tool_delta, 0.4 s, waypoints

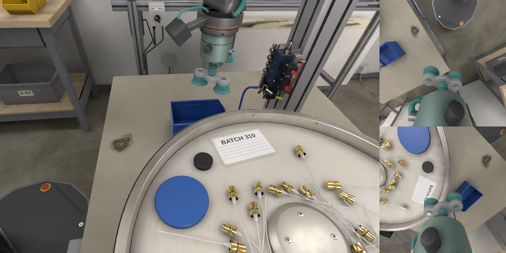R 50 233 350, -1 100 0, -85 0 52, 40. L -382 148 685, 0 100 0, -80 0 60, 40. Camera 594, 3 70 71, 100 -4 0

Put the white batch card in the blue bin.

R477390601500499492500 L500500500500500500500
